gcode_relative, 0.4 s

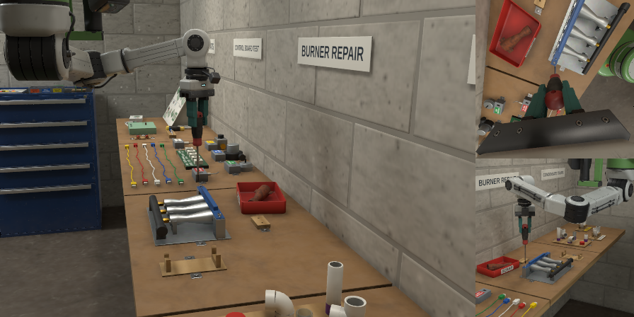R 716 251 255, 0 0 -100, -83 -56 0, 31. Base. Camera 476 -1125 481, 25 94 -23, 97 -25 1

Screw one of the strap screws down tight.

G91 G1 X5.6 Y-7.3 Z-16.5 A0.2 B-0.2 C0.3 S0.4
